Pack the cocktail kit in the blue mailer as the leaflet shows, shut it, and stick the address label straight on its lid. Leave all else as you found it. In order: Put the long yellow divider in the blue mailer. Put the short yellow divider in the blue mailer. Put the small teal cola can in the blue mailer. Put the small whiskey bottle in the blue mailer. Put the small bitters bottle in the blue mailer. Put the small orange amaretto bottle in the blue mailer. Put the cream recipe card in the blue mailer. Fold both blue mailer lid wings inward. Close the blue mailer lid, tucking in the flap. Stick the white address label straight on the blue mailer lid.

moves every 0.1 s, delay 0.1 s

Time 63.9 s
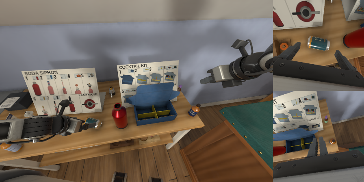C546 R577566329491582557599500515008e627545246 L432618307512587549597500475110e373531250

hold
L502509505
L504517510
L503520512
L503519512
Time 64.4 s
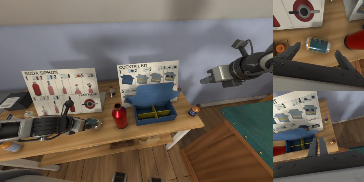C546 R577566329491582557599500515008e627545246 L434625311512587548597500475110e374537254

L503517510
L502514508
L501509505
L501505503
L500503502
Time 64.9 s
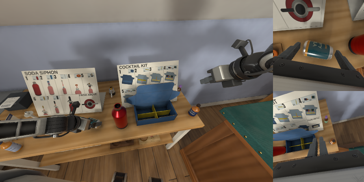C546 R577566329491582557599500515008e627545246 L435630314512587548597500475110e375543258

L500501501
hold
L500500499500500500460
L500500500500500500460
L500500500500500500460
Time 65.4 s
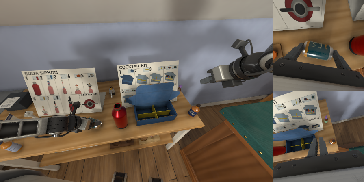C546 R577566329491582557599500515008e627545246 L434631314512587548597500475091e375543258

L500500500500500499490
L500500500500500499490
L500500500500500500490
hold
hold
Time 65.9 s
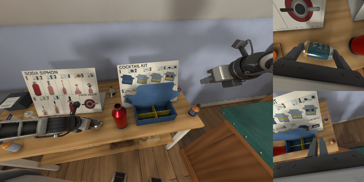C546 R577566329491582557599500515008e627545246 L434631314512587549597500475091e375543258

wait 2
L500492500
L500481500
L501468502500500500500
L503458503499499500500
L504452506497497501500
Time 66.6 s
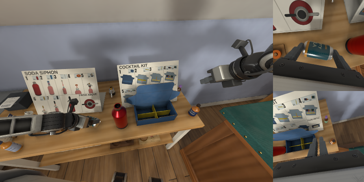C546 R577566329491582557599500515008e627545246 L435620315512587548597500476091e374537255

L506451508495496501500
L508451509495496501500
L509452509495496501500
L514456508495496501500
L520461508496496501500e510507532
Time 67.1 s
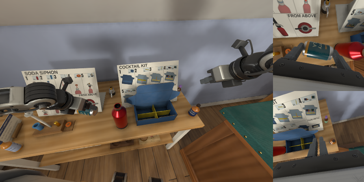C546 R577566329491582557599500515008e627545246 L439593319507591541598500483091e375535259

L527466508496495500500e517511542
L533470508496495500500e523512549
L539476507497495500500
L544480507498495501500
L547485506498494500500
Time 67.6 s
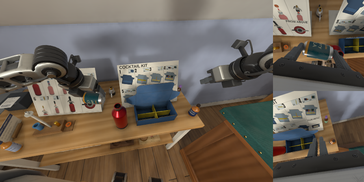C546 R577566329491582557599500515008e627545246 L457577322503594535600500492091e390541286

L549490505499494500500e547498546
L549494504500495500500e545484539
L549497503501495500500e545475533
L550502502502495499500e545480527
L550506502502495499500e547486522
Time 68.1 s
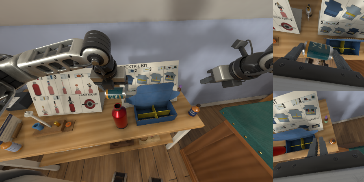C546 R577566329491582557599500515008e627545246 L486573325498594534600500504091e416534307

L549510502503496500500e549489518
L548514503504496500500e550495514
Re500502501 L547517504504497500500e549505508
L545519504504497500500
L544524504504498499500
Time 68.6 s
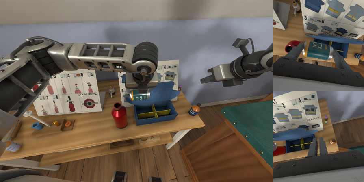C546 R577566329491582557599500515008e627544246 L510580326495592540599501511091e444533313

L543528505504499500500
L541529506504499500500
L540530506504499500500
L539531506504499500500
L537529506504499500500
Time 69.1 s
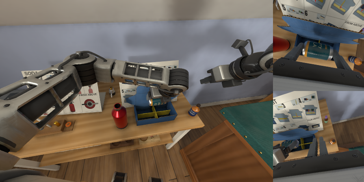C546 R577566329491582557599500515008e627545246 L533596329493588546599501514091e468541310

L528521505503500500500
L517513503
L507507501501500499500
hold
hold
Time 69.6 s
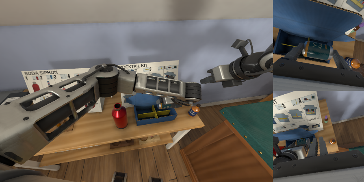C546 R577566329491582557599500515008e627545246 L544605331492586550599500515091e477545305

hold
L500505504
L499512508
L498520513
L497526515499500500500
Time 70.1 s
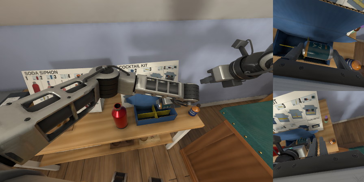C546 R577566329491582557599500515008e627545246 L544609334493586550599500515091e477547305

L498528512
L499528506500501500500
L500524502
L500519501
L500512501
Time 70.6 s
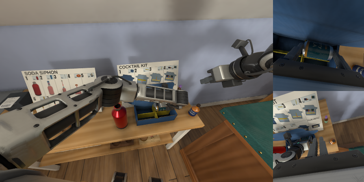C546 R577566329491582557599500515008e627545246 L543623338492587549599500515091e479554301

L500507500
hold
L500501500500500500510
L500500500500500500504
hold
